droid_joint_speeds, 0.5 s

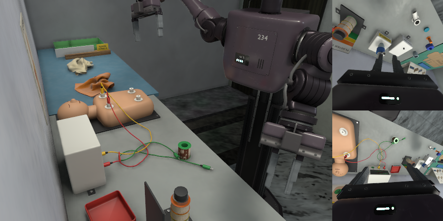R joints 0 124 33 111 -81 53 129, 402 -277 1237, 16 31 -94, -12 95 29, 110. L joints 104 64 -90 105 -84 -16 146, 563 338 1060, 48 14 -87, -29 96 0, 27. Torso joints 725. Base. Camera 994 456 1448, -60 -64 -49, -73 68 1

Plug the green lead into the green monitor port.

[0.54, -0.67, -0.51, 0.07, 0.08, -0.07, -0.50, 0.00, 0.00, 0.00, 0.00, 0.00, 0.00, 0.00, 0.00, 0.76, 0.001, 0.000, 0.000, 0.000]
